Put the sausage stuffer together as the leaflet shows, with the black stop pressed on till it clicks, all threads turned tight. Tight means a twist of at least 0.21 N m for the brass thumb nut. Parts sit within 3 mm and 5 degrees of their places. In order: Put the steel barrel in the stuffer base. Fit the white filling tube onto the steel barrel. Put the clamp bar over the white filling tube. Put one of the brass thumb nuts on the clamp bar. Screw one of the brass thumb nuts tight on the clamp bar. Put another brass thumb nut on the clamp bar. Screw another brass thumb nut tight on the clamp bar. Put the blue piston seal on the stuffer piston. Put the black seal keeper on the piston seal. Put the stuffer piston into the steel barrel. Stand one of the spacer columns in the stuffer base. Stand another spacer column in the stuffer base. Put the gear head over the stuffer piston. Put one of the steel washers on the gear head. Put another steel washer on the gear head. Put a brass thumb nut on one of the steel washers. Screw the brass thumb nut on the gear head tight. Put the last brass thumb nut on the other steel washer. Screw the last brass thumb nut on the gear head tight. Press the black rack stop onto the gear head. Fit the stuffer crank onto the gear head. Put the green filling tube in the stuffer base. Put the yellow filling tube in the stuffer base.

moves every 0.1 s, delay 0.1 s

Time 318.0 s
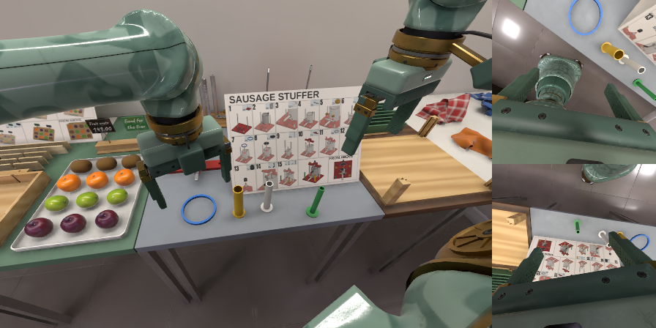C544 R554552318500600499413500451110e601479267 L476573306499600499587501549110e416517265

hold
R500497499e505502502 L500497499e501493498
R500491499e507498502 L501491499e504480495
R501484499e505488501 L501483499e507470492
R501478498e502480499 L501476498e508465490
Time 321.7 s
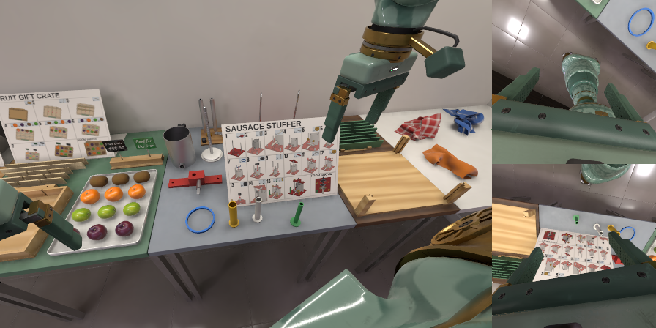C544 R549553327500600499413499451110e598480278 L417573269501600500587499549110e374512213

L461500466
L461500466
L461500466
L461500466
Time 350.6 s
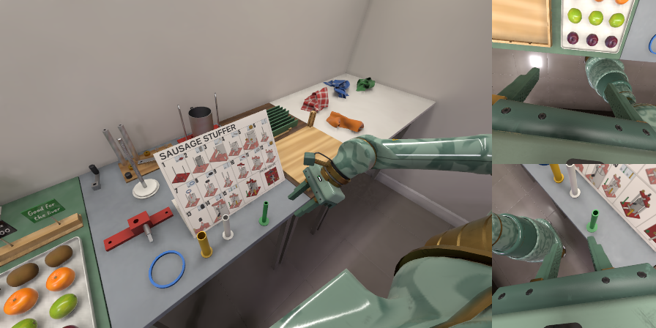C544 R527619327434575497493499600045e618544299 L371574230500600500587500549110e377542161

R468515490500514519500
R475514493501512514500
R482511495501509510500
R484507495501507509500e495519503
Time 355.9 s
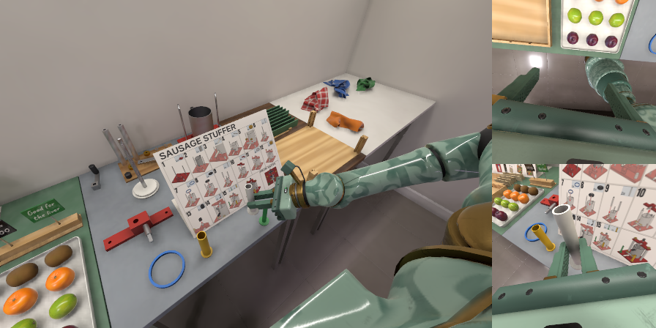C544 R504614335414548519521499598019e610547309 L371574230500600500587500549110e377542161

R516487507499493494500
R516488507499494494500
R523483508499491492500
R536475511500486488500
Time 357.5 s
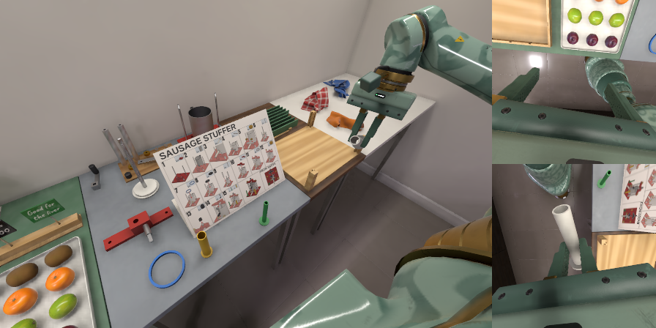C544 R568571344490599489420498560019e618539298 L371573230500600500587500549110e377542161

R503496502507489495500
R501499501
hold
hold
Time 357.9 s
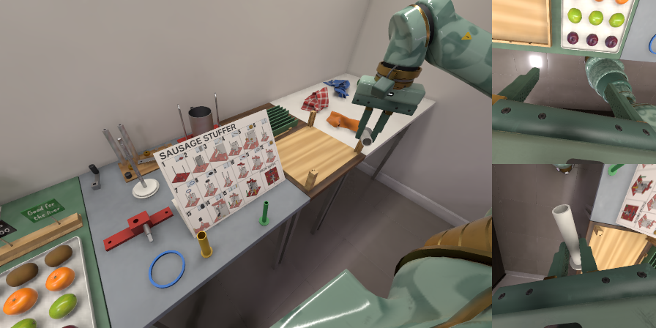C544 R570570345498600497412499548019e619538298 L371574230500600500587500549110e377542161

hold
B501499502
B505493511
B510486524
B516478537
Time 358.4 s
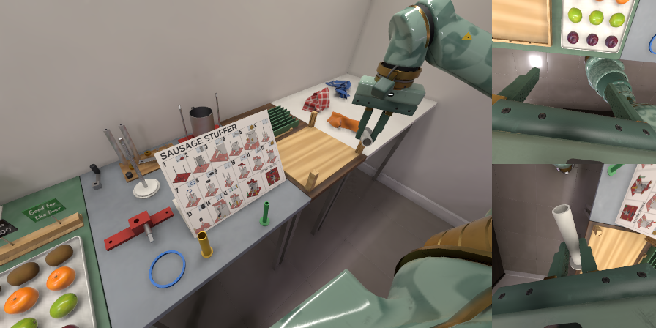C543 R570570345498600497413499548019e619539301 L371574230501600500587499549110e379542162

B521471548
B526465559
B530462567
B533458573
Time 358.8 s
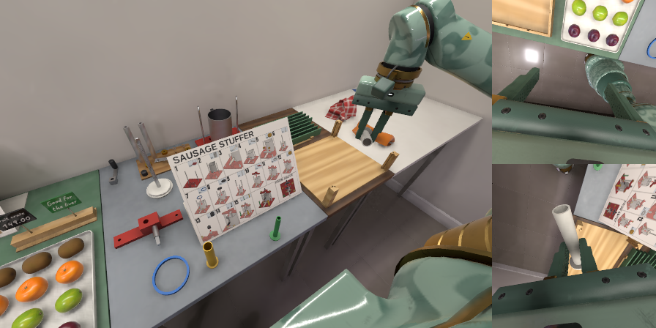C543 R569570345497600497412499548019e617539304 L371573230500600500587500549110e380542161

B535456576
B536454579
B536455578
B534457574
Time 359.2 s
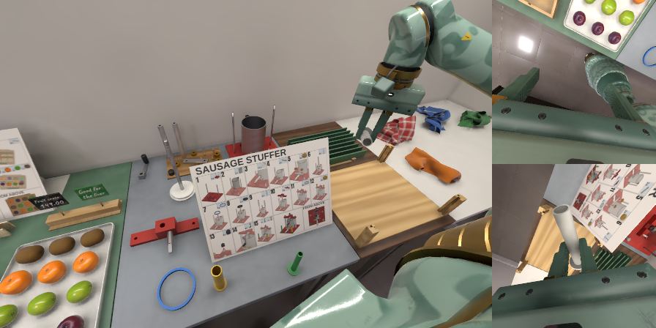C544 R569570345497600497412499548019e617538304 L371573230500600500587500549110e380542160

B531460569
B528464563
B523469553
B518475541
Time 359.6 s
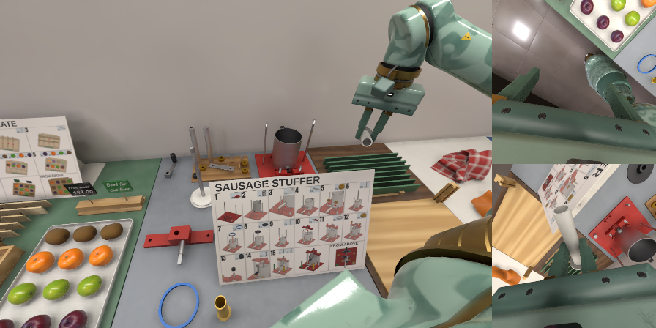C544 R569570345497600497412499548019e618538301 L371573230500600500587500549110e379542160

B513482529
B507491516
hold
hold
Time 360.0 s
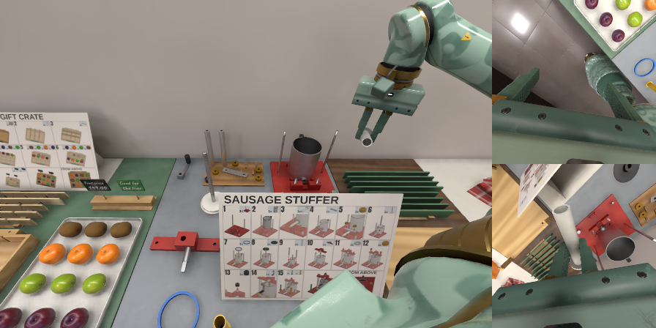C544 R569570345497600497412499548019e618538297 L371573229500600500587500549110e377542160

hold
hold
hold
hold
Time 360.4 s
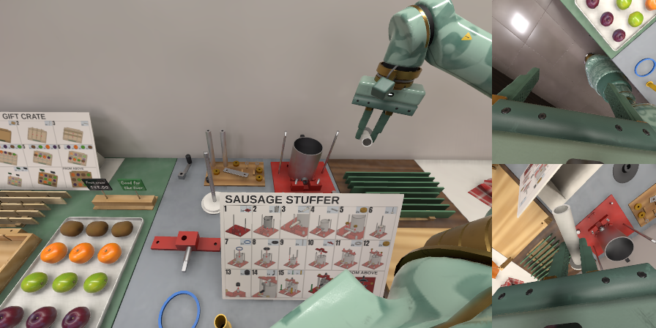C544 R569570345497600497412499548019e618538298 L371573230500600500587500549110e377542161

hold
hold
hold
R500505503501499500500
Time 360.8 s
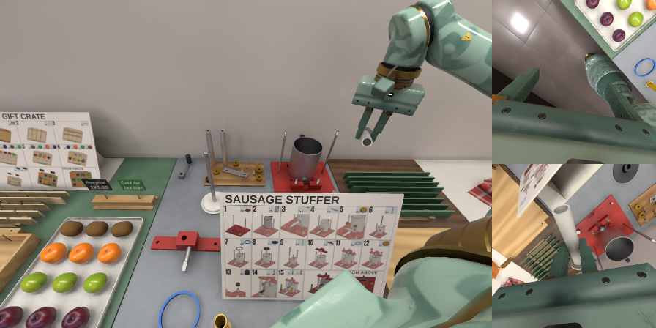C544 R569570345497600497412499548019e619539298 L371573230500600500587500549110e377542161

R499511505502497499500
R497521510503495498500
R496531515505492497500
R496543519507490497500
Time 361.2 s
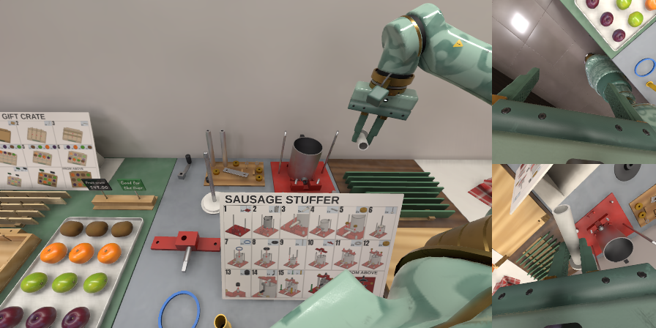C544 R569577348500600500410500544019e618539299 L371573230500600500587500549110e377542161

R495550520509489497500
R494555517509488497500
R493556513509488497500
R492557510509488498500
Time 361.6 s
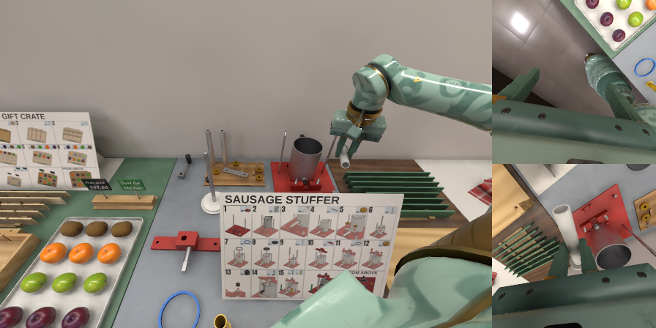C544 R566598356504599511404500529019e616540301 L371573230500600500587500549110e377542161

R490556510509488499500
R489556511509488499500
R487554512509488499500
R486546513509489500500
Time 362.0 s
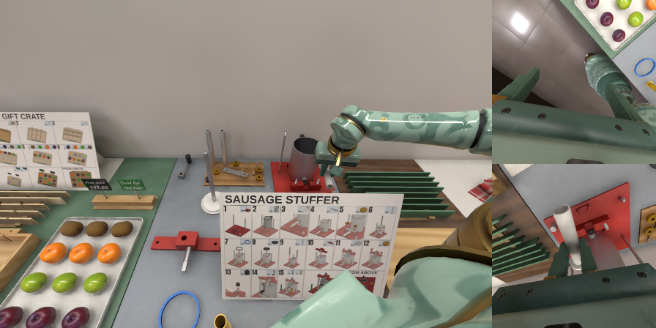C544 R562622361504597524401501513019e612544307 L371573230500600500587500549110e377542161

R487537513509490500500e486508516
R490525511507492500500
R493514508504495500500
R497507503502497500500
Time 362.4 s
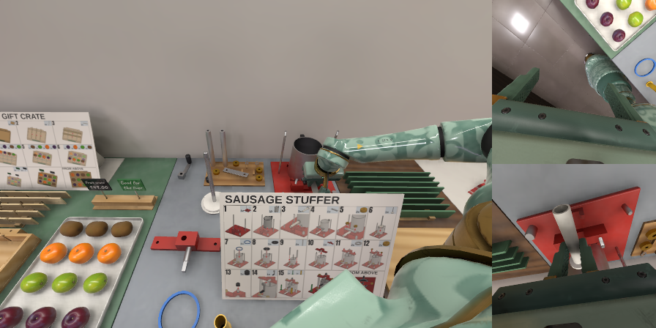C544 R557636366501594534400500501019e607547312 L371573230500600500587500549110e377542161

hold
hold
R500499500
hold
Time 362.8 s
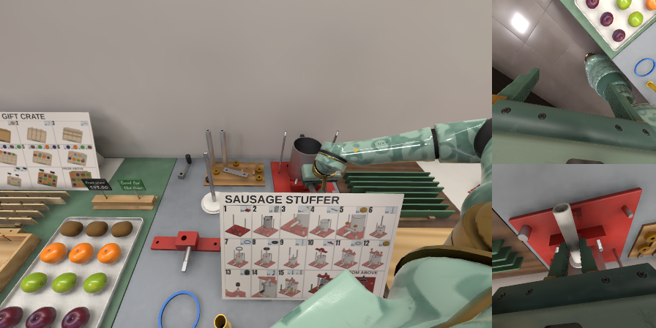C544 R557637366500594535400500499019e607547313 L371573230500600500587500549110e377542161

hold
R500499501
hold
R500499501
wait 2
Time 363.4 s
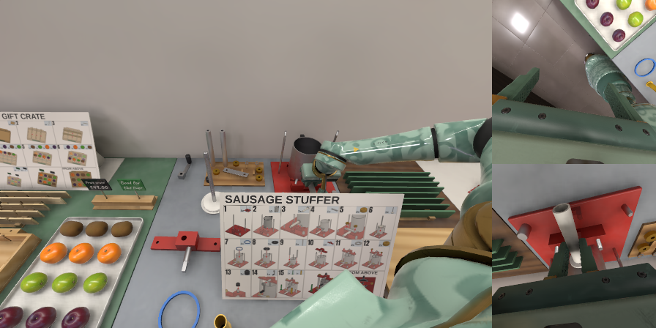C544 R557637367500594535400500499019e607547313 L371573230500600500587500549110e377542161

hold
R500503498
R499506497500501500500
R499507498
R499506499
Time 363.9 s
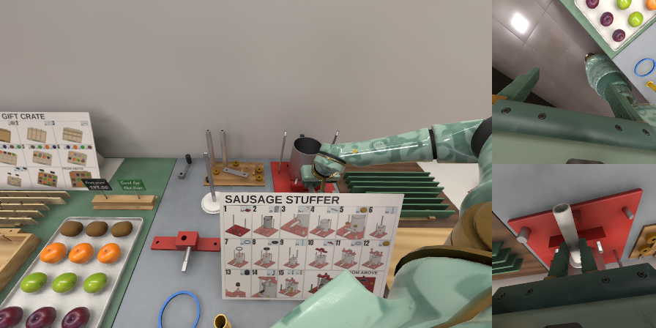C544 R556639366501594535400500500019e606548313 L371573230500600500587500549110e377542161

R500504501
R500501503
R500500502
hold
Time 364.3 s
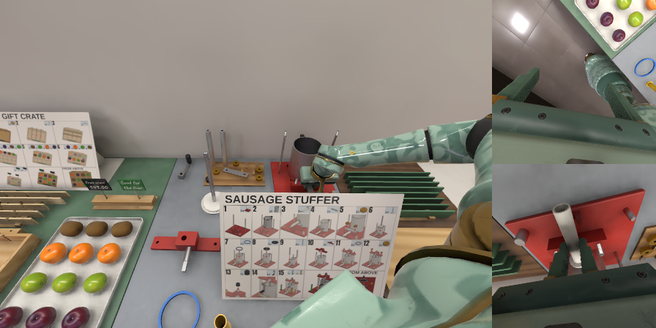C544 R556640367501594535400500500019e605548314 L371573230500600500587500549110e377542161

hold
R500501501
R500503501
R500505500
R500505500
R500505500
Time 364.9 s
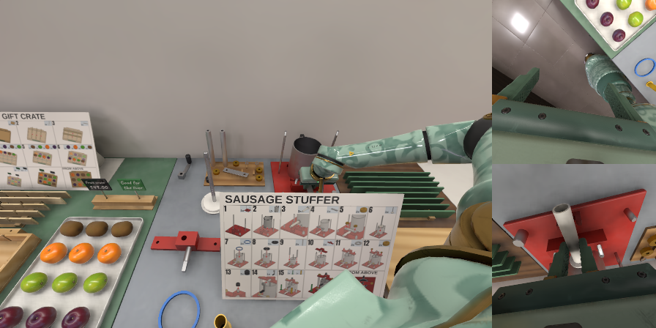C544 R556641367501594535400500500019e605549315 L371573230500600500587500549110e377542161

R500505499
R500506499
R500506499
R501506499
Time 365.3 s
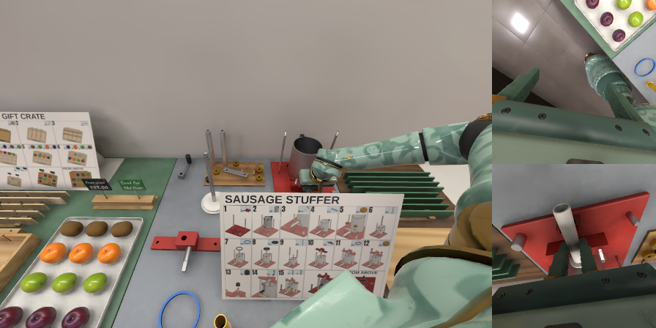C544 R556644367500594535400500500019e604550315 L371573230500600500587500549110e377542161

R501505500
R500505500
R499505499
R500504499
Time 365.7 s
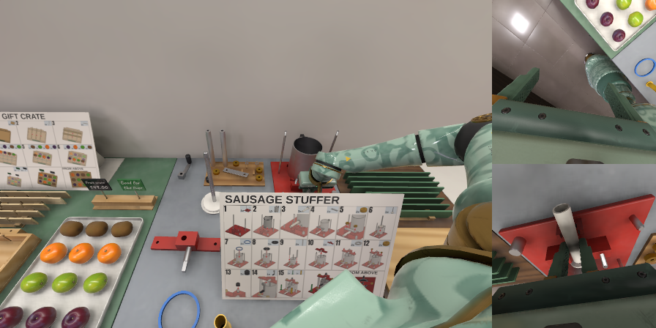C544 R556646367501594535400500500019e603551316 L371573230500600500587500549110e377542161

R500500500
hold
hold
hold
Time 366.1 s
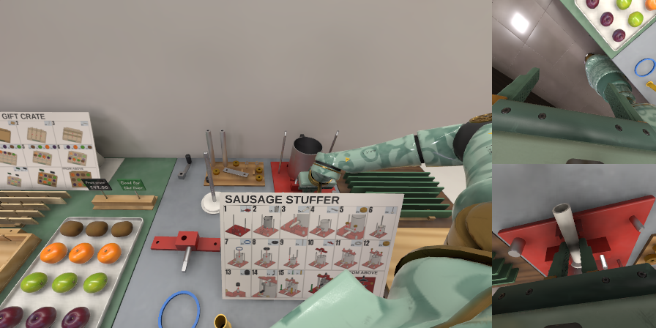C544 R556646367501594535400500500019e603551316 L371573230500600500587500549110e377542161

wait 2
R500500499500500500510
R500500499499500501508
hold
R500499500500500500500
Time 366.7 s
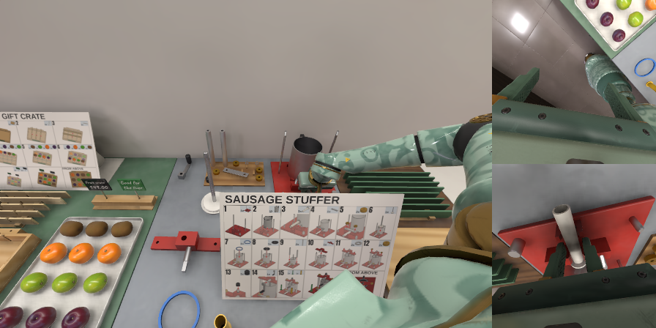C544 R556646367500594534400500500027e603550316 L371573230500600500587500549110e377542161

R500497500
R500492500
R500485499499501500500
R498476497498504500500
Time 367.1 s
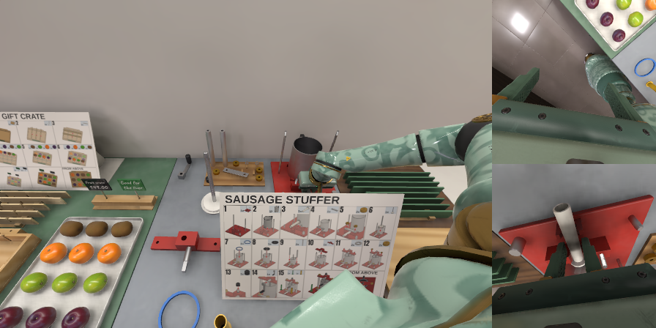C544 R556644367500594535400500500027e604549315 L371573230500600500587500549110e377542161

R493470495495511501515
R483472492489522502500
R473478492485532504500
R463485498485537505500
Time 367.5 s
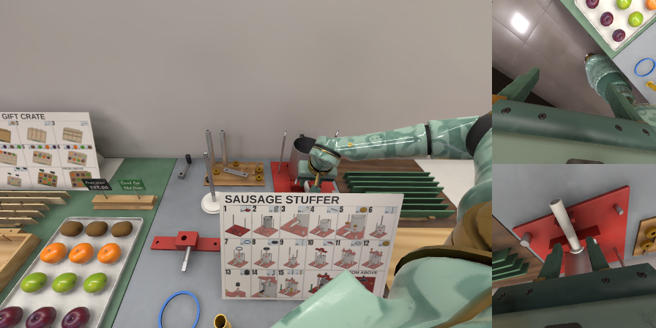C544 R551633364504597523403499523042e602547318 L371573230500600500587500549110e377542161

R457491505487539506500
R453494511489539507500
R451497515491539508500
R450499519493539509500
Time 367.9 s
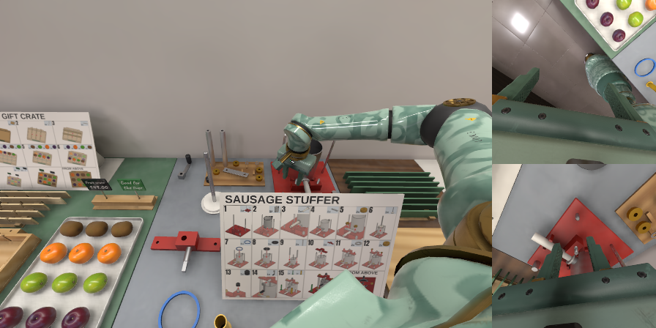C544 R533629367502600502430499571042e586550328 L371573230500600500587500549110e377542161

R451501522495539510500
R451503525496539511500
R453505526498539512500
R456508528500538514500
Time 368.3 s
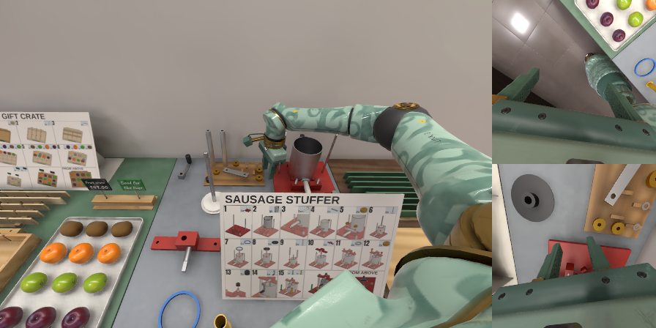C544 R512629377486599496480501598042e570557332 L371573230500600500587500549110e377542161

R461510528502536515500
R469512527503532514500
R477513523504525512500
R486510517504517509500
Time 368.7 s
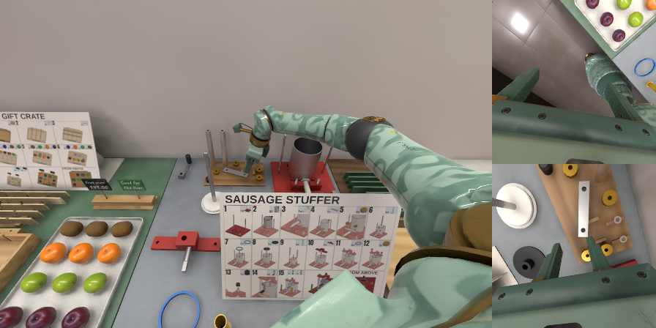C544 R497633388468594508529502596042e561565332 L371573230500600500587500549110e377542161

R493506510504510506500
R498502505
hold
R500500501501500500500
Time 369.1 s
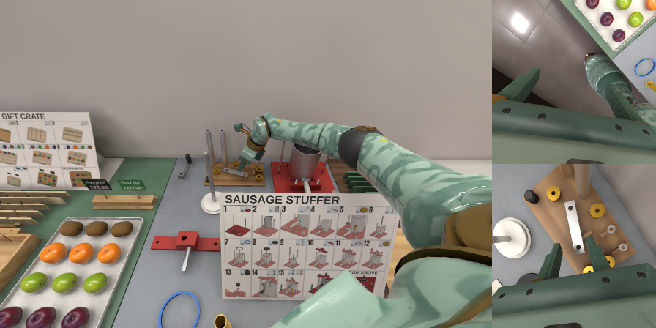C544 R494636392462591515541502591042e561567331 L371573230500600500587500549110e377542161

hold
hold
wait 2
R501499499
hold
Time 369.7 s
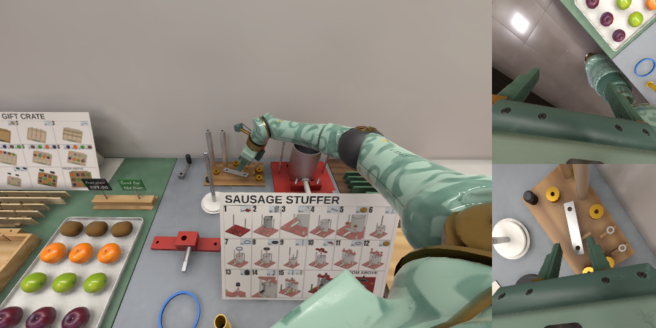C544 R494636392462591516541501591042e561567331 L371573230500600500587500549110e377542161

hold
R501506499
R502513499
R502520498
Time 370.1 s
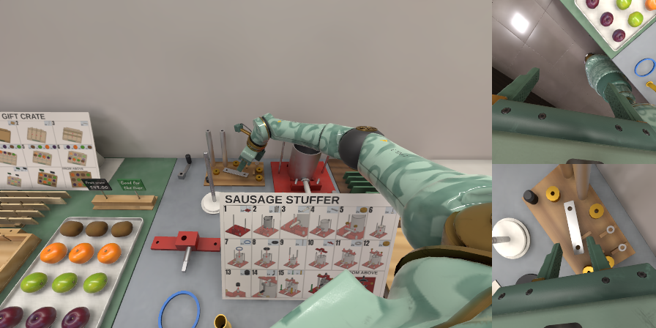C544 R494638392463591516541501591042e561568331 L371573230500600500587500549110e377542161

R501523498499499501500
R501521498
R501516499
R501508500
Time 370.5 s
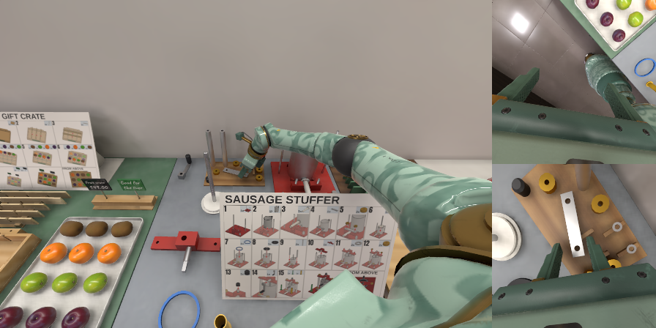C544 R495646391462591515540502591042e557572329 L371573230500600500587500549110e377542161

hold
R500500500
R500500499500500500460
R500500499500500500460
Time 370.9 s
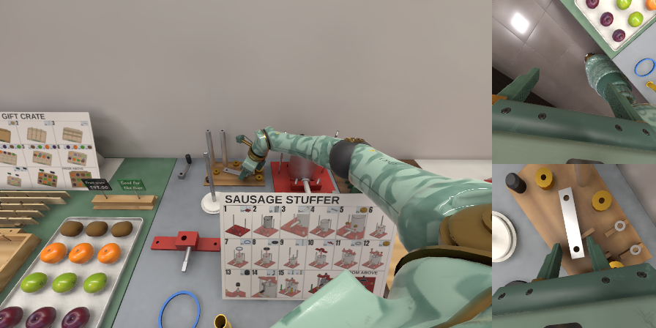C544 R495648391462591515540502591037e557573329 L371573230500600500587500549110e377542161

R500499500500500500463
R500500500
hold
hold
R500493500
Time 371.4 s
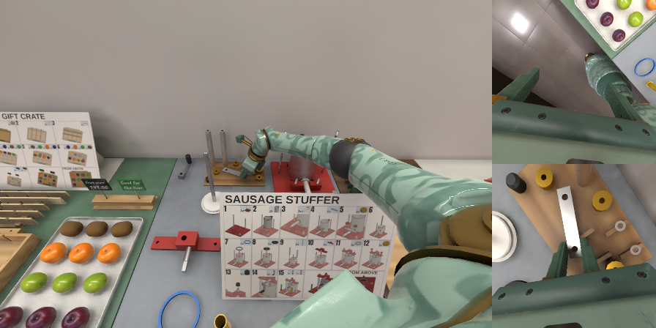C544 R495648391462591515540502591022e557573329 L371573230500600500587500549110e377542161

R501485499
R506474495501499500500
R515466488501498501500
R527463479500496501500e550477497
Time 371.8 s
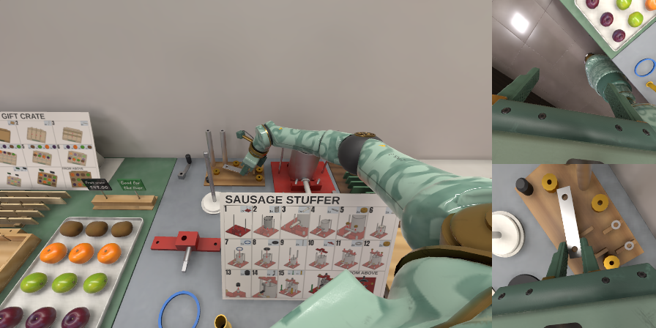C544 R498639389462591515539501592022e566568330 L371573230501600500587500549110e377542161

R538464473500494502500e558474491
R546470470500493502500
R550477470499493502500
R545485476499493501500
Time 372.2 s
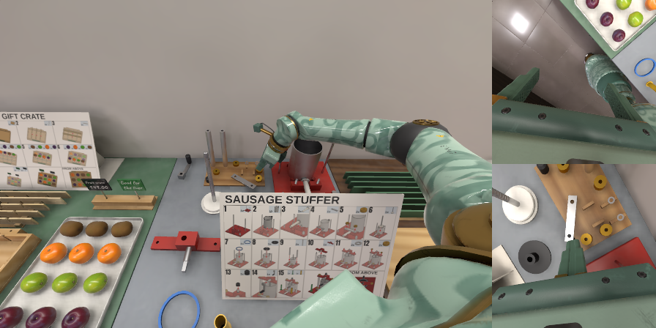C544 R515626377458590513531501595000e590558324 L371573230501600500587500549110e377542161

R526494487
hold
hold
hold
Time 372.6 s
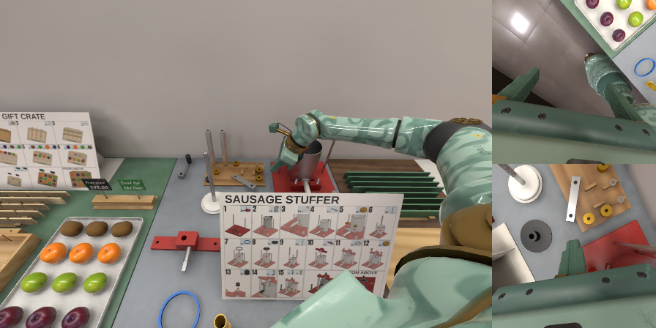C544 R522625374458590511528501596000e596556320 L371573230501600500587500549110e377542161

hold
R499498498500495498540
R496496497499488495540
R493495497499478490530
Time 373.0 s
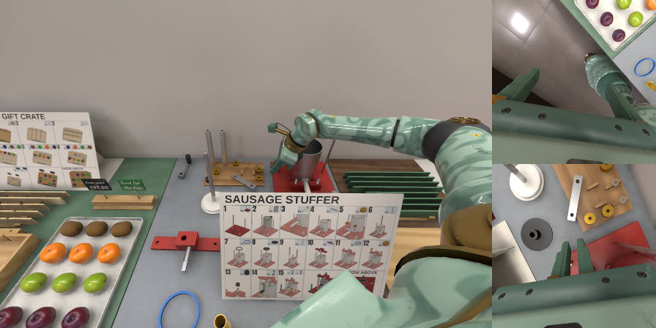C544 R521624373460591507520501598040e594555322 L371573230500600500587500549110e377542161

R490495496499469486500
R488497498501464484500
R486501501503461485500
R487507503505460486500
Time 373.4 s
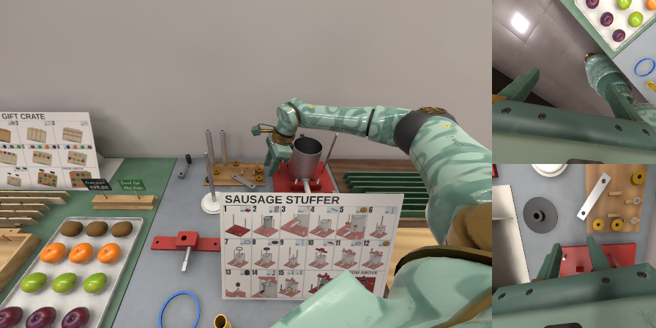C544 R516623373480598494471500596042e580554330 L371573230500600500587500549110e377542161

R487511505507460486500
R488515507509460488500
R489516508511460490500
R491517507512459492500
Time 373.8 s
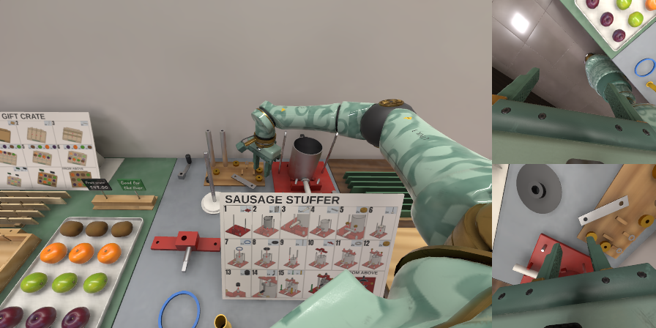C544 R511629375500600502423499563042e567553334 L371573230500600500587500549110e377542161

R492517507513460493500
R493515506514460495500
R494513505514460497500
R494510504515460499500
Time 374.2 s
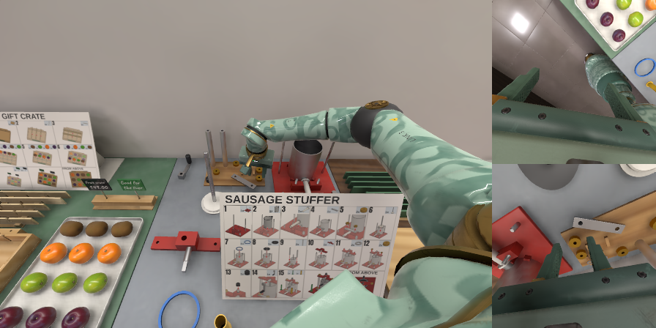C544 R508636378501597523400499509042e566554334 L371573230500600500587500549110e377542161

R494508503516461502500
R494505502515461504500
R493502501515461506500
R493499501514462509500
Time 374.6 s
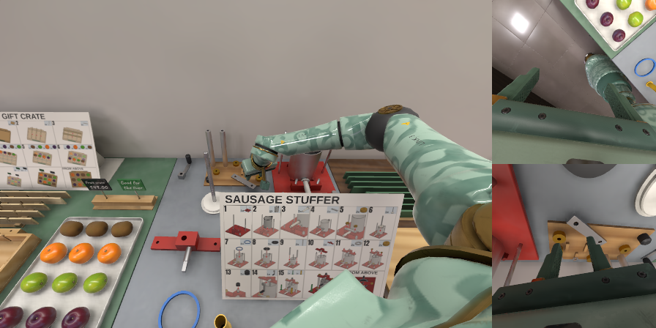C544 R505639379478589539412500453042e575556331 L371573230500600500587500549110e377542161

R493498499512464510500
R495496500509473509500
R497497500505482507500
R498498500502491504500
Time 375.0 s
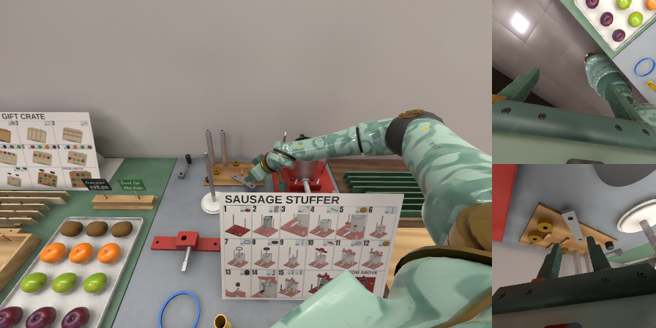C544 R503638379452580537438500421042e582556328 L371573230500600500587500549110e377542161

hold
hold
R501500500
R501501500
R501506500
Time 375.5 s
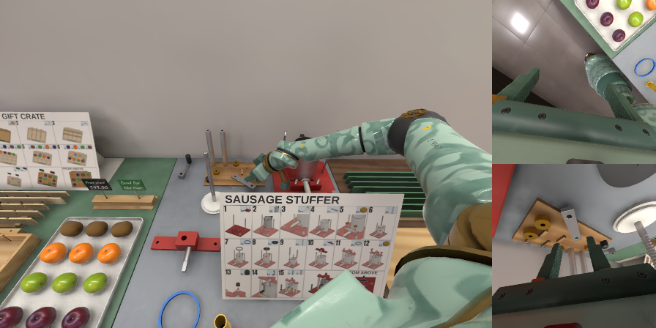C544 R502637379450579537440499420042e582556328 L371573230500600500587500549110e377542161

R500513500501500500500
R500520500
R500524499
R500522499
